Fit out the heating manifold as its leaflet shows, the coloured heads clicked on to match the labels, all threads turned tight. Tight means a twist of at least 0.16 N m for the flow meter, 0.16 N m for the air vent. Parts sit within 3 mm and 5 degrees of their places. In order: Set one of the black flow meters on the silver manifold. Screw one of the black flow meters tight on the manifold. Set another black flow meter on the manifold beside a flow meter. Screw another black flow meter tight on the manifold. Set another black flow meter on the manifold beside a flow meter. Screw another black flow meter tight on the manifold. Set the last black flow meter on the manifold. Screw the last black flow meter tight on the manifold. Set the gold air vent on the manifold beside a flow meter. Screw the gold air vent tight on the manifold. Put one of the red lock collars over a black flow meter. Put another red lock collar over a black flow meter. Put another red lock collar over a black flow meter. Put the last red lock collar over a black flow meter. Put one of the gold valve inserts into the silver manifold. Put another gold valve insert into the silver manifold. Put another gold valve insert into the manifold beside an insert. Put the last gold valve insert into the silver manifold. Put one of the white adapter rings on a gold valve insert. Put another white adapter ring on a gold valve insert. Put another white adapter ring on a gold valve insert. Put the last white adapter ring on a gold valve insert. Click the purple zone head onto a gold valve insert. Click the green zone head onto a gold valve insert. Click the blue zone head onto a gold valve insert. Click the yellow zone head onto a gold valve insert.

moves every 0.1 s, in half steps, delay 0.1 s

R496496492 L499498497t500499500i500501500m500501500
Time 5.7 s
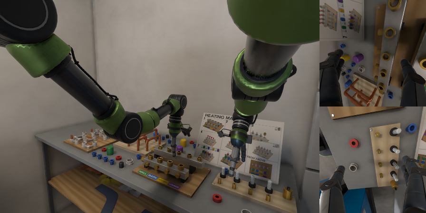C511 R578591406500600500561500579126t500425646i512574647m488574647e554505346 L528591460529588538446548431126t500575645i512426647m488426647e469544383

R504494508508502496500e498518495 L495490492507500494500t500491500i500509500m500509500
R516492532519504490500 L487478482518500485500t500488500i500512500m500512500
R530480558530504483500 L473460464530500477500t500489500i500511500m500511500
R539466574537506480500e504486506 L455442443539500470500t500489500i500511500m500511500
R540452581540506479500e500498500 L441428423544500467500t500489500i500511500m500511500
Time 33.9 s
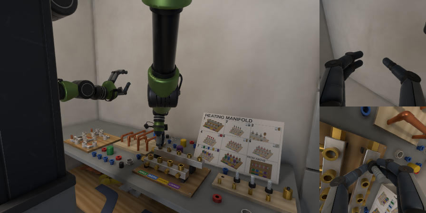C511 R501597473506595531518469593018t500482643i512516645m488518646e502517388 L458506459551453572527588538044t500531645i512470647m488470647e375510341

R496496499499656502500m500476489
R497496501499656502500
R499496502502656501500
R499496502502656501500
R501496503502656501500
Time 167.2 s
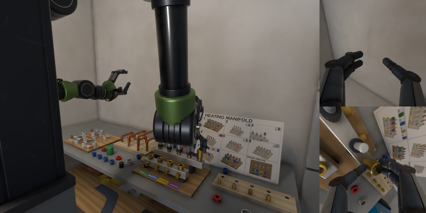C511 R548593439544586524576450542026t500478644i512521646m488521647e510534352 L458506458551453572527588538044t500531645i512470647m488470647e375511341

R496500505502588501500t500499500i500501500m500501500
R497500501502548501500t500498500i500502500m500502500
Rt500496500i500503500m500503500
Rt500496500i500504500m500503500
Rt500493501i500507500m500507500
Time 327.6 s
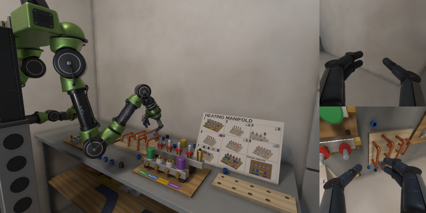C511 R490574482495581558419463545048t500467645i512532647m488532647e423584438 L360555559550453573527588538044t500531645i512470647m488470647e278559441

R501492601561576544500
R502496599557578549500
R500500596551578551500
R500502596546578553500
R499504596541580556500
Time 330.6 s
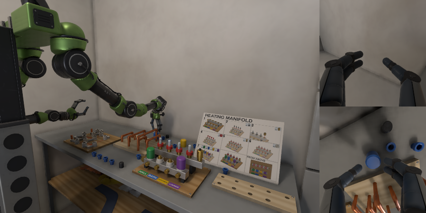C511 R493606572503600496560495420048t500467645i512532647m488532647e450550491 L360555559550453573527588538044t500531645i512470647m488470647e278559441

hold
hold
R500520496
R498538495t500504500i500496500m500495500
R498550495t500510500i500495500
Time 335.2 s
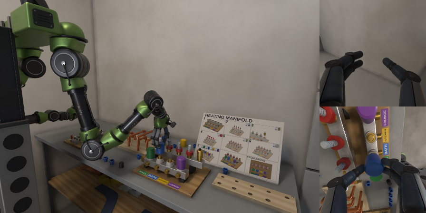C511 R502587448497600496439495421033t500476644i512526646m488527646e425583433 L360554559550453573527588538044t500531645i512470647m488470647e278559441

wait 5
R497498501
hold
hold
R499508502
R499518502500498500500
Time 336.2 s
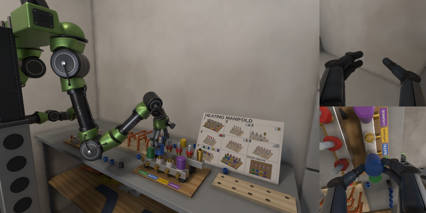C511 R501588447497600496438495422033t500476644i512526646m488526646e424584432 L360554559550453573527588538044t500531645i512470647m488470647e278559441

R499534502
R499542502
R500544500
R498542499
R498534499
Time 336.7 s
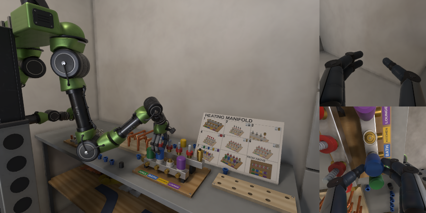C511 R501595448496600496439495421033t500476644i512526646m488526646e420584432 L360554559550453573527588538044t500531645i512470647m488470647e278559441

R498526499
R497522501
R497528501
hold
Rt500530486m500474491
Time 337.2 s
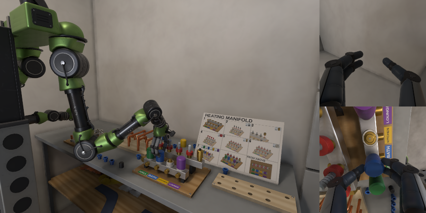C511 R501598447498600496439495421033t500476644i512526646m488526645e418585432 L359554559550453573527588538044t500531645i512470647m488470647e278559441

R497516501
R497506501
R497496501
R497490501
R497488501
hold
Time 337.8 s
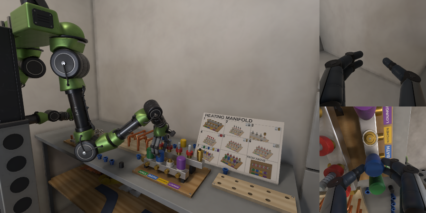C511 R501597448497600496439495421033t500476643i512527646m488527646e418585432 L360555559550453573527588538044t500531645i512470647m488470647e278559441

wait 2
R496494500t500523491i500480494m500479494
R496498500t500508498i500493499m500493499
Rt500499500i500501500m500501500
Rt500498500i500502500m500502500
Rt500498500i500503500m500503500
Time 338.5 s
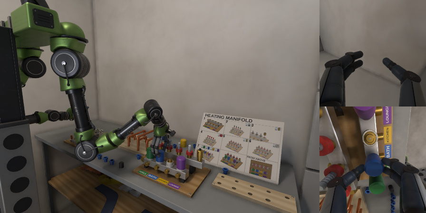C511 R501597447497600496439495421036t500475644i512528647m488528647e418585432 L360554559551453573527588538044t500531645i512470647m488470647e278559441

R497496501t500498500i500503500m500503500
R498480499
R500460500m500501500
R502434505t500498500
R507420515t500496501i500501500m500501500
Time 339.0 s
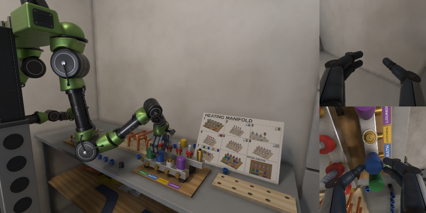C511 R501595448497600496439495421042t500472644i512531647m488531647e419584432 L360554559550453573527588538044t500531645i512470647m488470647e278559441

R518420539t500496501
R530428562t500496501
R543448591m500501500
R553468609
R559486622
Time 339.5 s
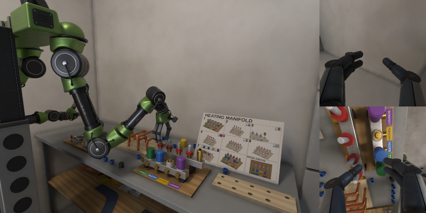C511 R505581455497600496439495421048t500467645i512532647m488532646e432582435 L360554559550453573527588538044t500531645i512470647m488470647e278559441

R561500627
R561512629
R561520627
R560526627
R560532627
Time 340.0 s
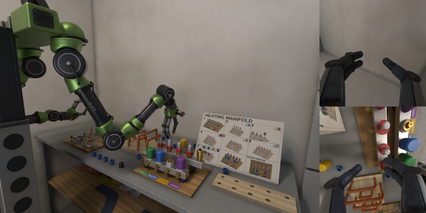C511 R517581480496600495439494421048t500467645i512532647m488532646e444576445 L360555559550453573527588538044t500531645i512470647m488470647e278559441

R560536625
R560540625
R559544622
R557548622
R556552619
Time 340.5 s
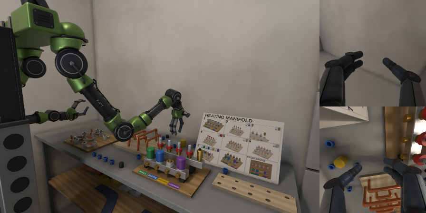C511 R529588504496600495439494421048t500467645i512532647m488532646e452569456 L360555559551453573527588538044t500531645i512470647m488470647e278559441

R557556615
R553560609
R550562602
R539560579
R527552555
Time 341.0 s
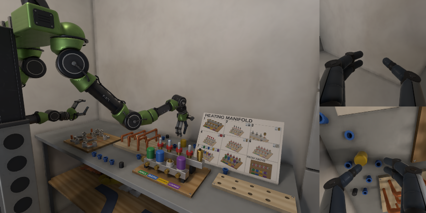C511 R540599526496600495439493421048t500467645i512532647m488532646e461558468 L360555559551453573527588538044t500531645i512470647m488470647e278559441

R515536529
hold
hold
hold
hold
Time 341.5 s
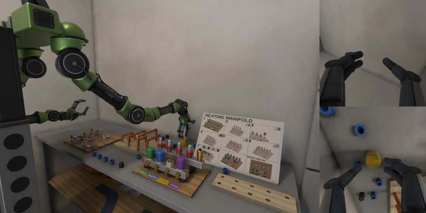C511 R544606534496600496439494421048t500467645i512532647m488532646e464553472 L360555559551453573527588538044t500531645i512470647m488470647e278559441

hold
R497520497
R496540494501502498500t500504500i500496500m500496500
R496552494t500510500i500495500m500490500
R498548495t500505500i500495500m500495500
R499530497t500505500i500495500m500495500
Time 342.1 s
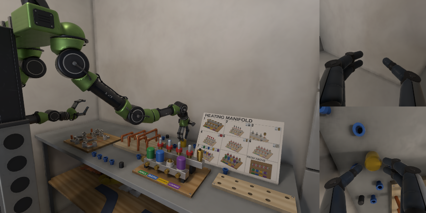C511 R543611533497600496439495421042t500470645i512530647m488529647e464554472 L360555559551453573527588538044t500531645i512470647m488470647e278559441

Rt500499500i500495500m500500499
Rt500506499i500496499m500495499
Rt500519494i500487496m500485496
R498502499t500531486i500478492m500477492
Rt500533484i500475491m500474491
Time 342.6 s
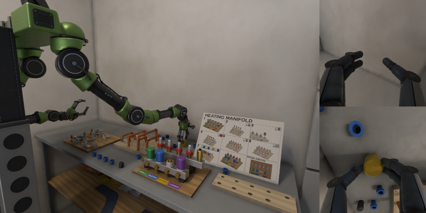C511 R544615533497600496438495421035t500474645i512526646m488526646e463554472 L360555559550453573527588538044t500531645i512470647m488470647e278559441

R499498497i500475491m500473491
R496480494t500531486i500474491
R494458487m500473490
R487430465
R480410444
